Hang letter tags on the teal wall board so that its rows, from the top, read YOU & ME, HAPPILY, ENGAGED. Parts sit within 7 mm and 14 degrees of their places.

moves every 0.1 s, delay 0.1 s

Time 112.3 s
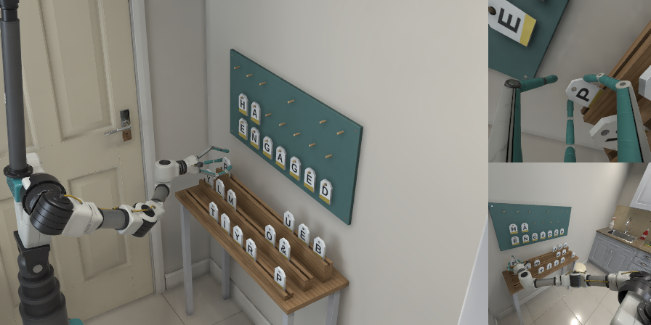C532 R485846816584513553489599493062t500465699i533521700m467520700e411833688

R501447496i493497498e515487497
R503441491i493497498m507497499e519486494
R508439483501500499500i492497499m508497499e523487488
R512440477501500498500
R517445470502500497500m509497499
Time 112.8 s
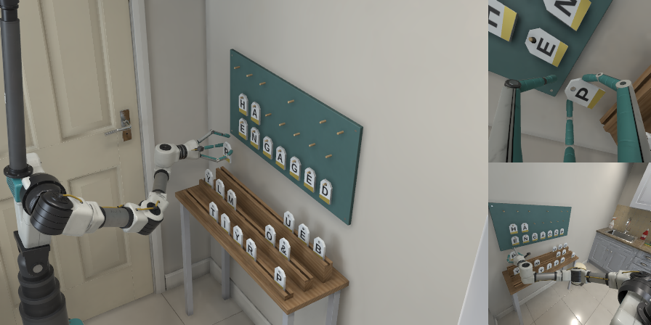C532 R486825814583513554489599493060t500465699i532518699m467519699e418829686

R519448466502500496500
R522453461503500496500i491498499m509498499
R523455459503500496500m509498499
R524456458503501496500i490498499m510498499
R523456458502501496500
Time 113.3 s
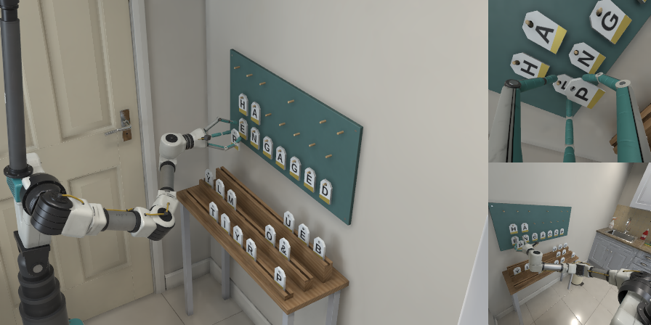C532 R496801797584507554494600497060t500465699i532518700m468518700e431825671

R523456459502501496500i489498498
R523456459i489497498m511498498
R524457459501500498500
R525457461i489497498
R527460467i488498498m512498498
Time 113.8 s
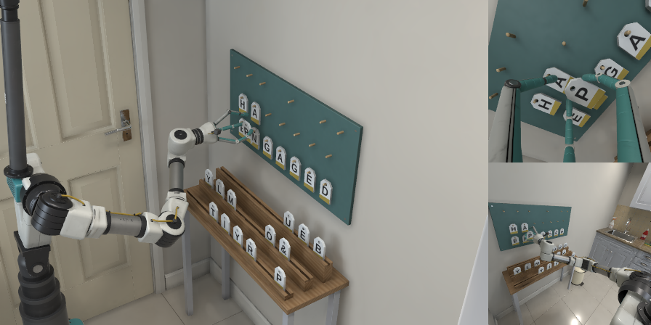C532 R508782778584502554499600499059t500465699i532517700m468518700e441820657

R528465475
R526475488i487498498
R522485497
R513493503m513498498
Ri486498498
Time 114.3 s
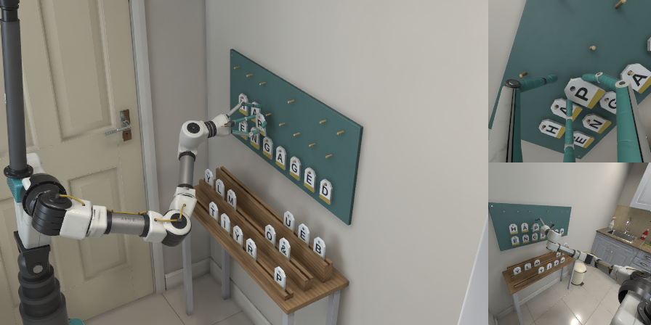C532 R519770770584502554499600499059t500465699i532518700m468518700e445813654

hold
Rm513498497
Ri485498498m514498497
hold
hold
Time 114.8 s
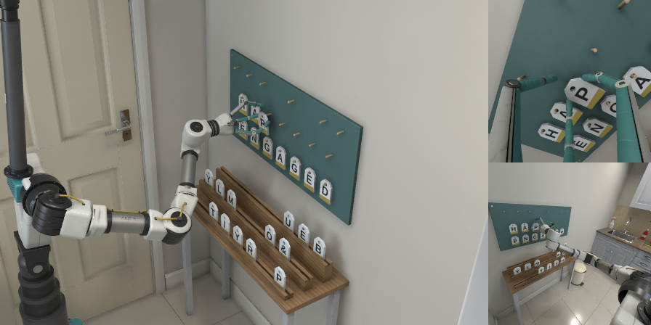C532 R520770771584501554499600499059t500465699i532518700m468517699e445813654

R498498501
Ri484498497m515498497
R498498501
hold
Ri483497497
Rm516498497
hold
R500499502t500497500i486499497m513500498
R503499504m512501498
R507499507i487500497
R511499508m512500498
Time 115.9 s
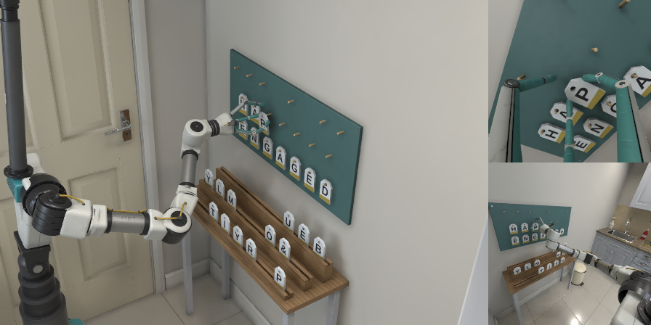C532 R521770771584501554499600499062t500462699i532518700m468519699e445813655

R512499508
R510500507i488499498m512499498
R506500506m511499498
Ri489499498
hold
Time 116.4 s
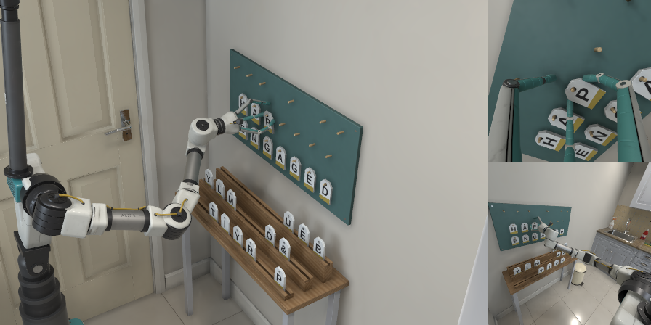C532 R526770774584501554499600499063t500462699i532519699m468520699e444811658

Ri489499498
Ri489499498m510499498
Ri490499498
Rt500494500i495502499m505502499
Rt500491500i499504499m500504499
Ri500505500m499505500
Ri501505500m498505500
Ri502503500m497503500
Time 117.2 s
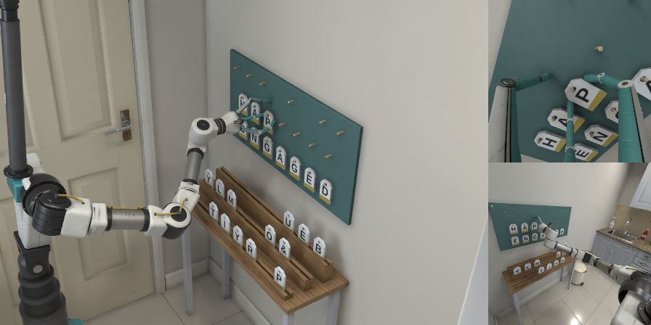C532 R526771775584501554499600499071t500454699i533522699m466522698e444811658

Ri504502500m496502500
Ri505500501m495499501
Ri505499501
hold
Ri502499500m499499500
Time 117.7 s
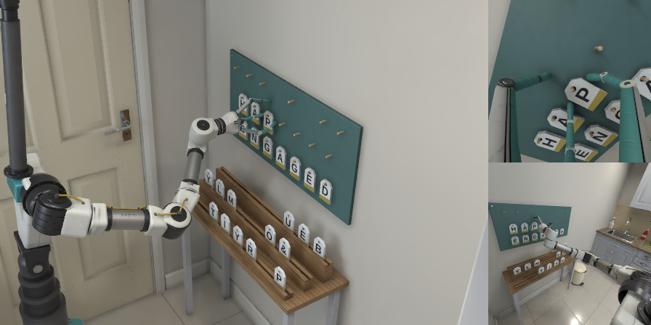C532 R526771775584501554499600499080t500453699i539524700m460524700e444811658

hold
hold
R492498496
R484499491
R477500484
R474502479
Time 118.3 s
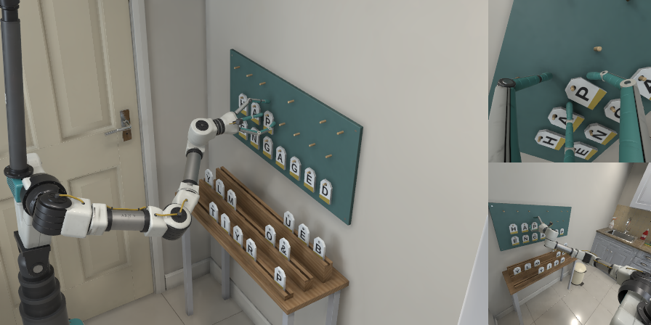C532 R523771773584501554499600499081t500453699i541524700m460523700e444812655

R477509470
R483517461
R492526452
R500531448
R504534446
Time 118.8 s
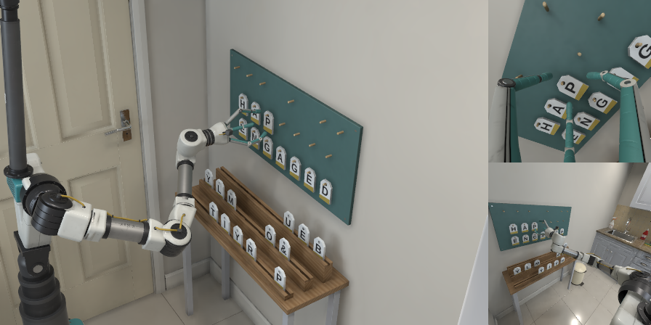C532 R516776759584501554499600499081t500453699i541524700m459523700e445819642

R505535446
R505535446499500501500
R505535447
R506534447499500502500
R506535447499500502500
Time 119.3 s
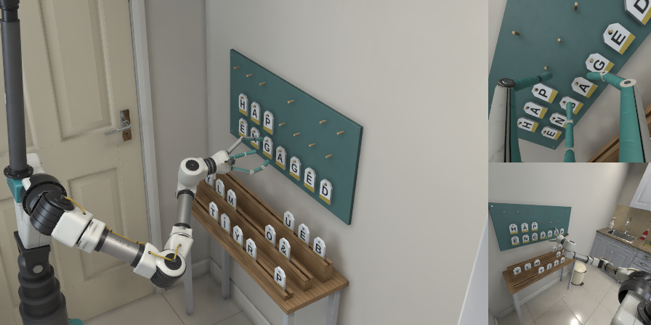C532 R519794733584503554498600499081t500453699i541524700m459523700e440829611

R505534446499500502500
R505534446498500502500
R505534446498500502500
R506534447498500502500
R506535447499500502500
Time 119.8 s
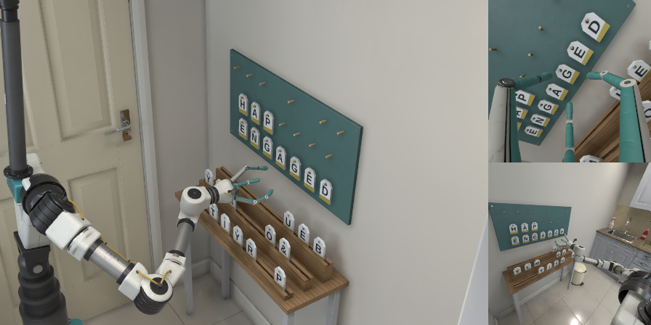C532 R522808711584506554495600497081t500453699i541524700m459523700e433829590

R506535447499500502500e472494453
R506535446499500502500e472493456
R506535446498500502500e471492459
R506535446
R506534447499500501500
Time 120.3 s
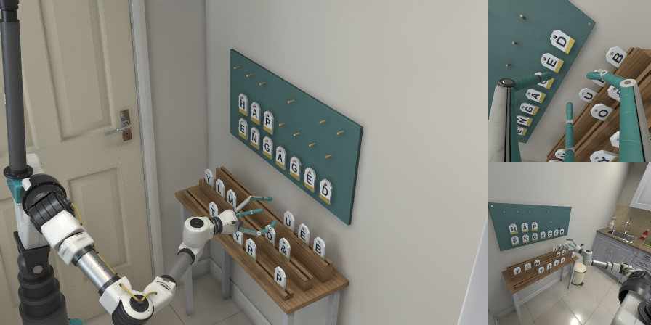C532 R525826685584510554491599494081t500453699i541524700m459523700e419825566

R506535447
R506536448
R505541452
R505545456
R503547467
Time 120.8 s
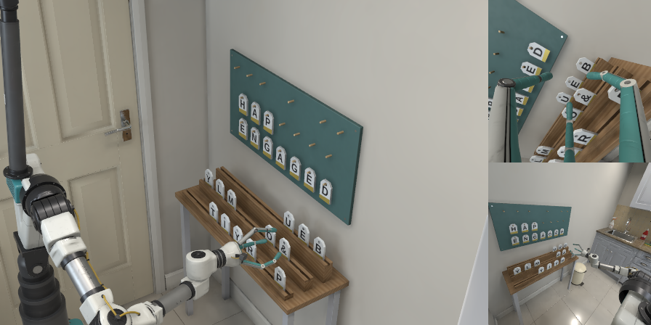C532 R528841664583511554490599494081t500453699i541524700m459523700e407829559

R502546478
R499538490
R499527497500501500500
R498514501
hold
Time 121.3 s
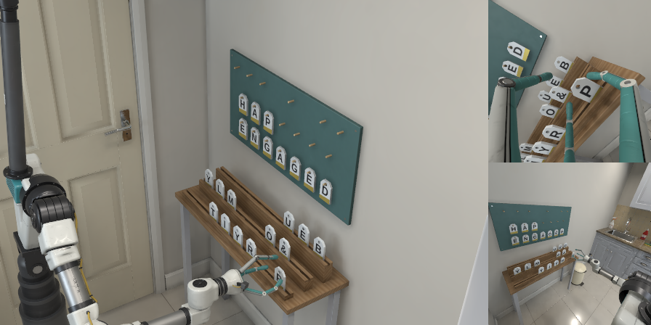C532 R529861654584512554490599494081t500453699i541524700m459523700e391852570

hold
hold
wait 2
R500497501
hold
R500497500
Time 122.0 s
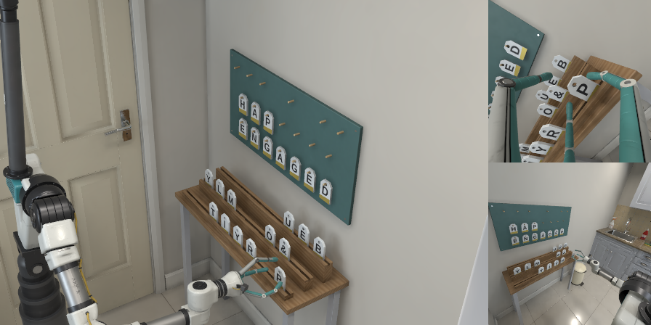C532 R529862655584512553490599494081t500453699i541524700m459523700e391852570

hold
hold
R506500505
R513502509499500500500
R516503511
R512502509
